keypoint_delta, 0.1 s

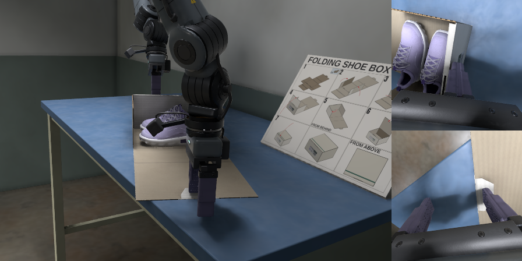R 24 305 652, 1 100 -2, -16 2 99, 93. L -118 218 1216, 5 94 -33, -15 34 93, 0. Base. Camera 328, 1 26 97, 100 -5 0

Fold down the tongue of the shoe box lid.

R499499501500498492499502501 L500500500499501503501498495 B500500500
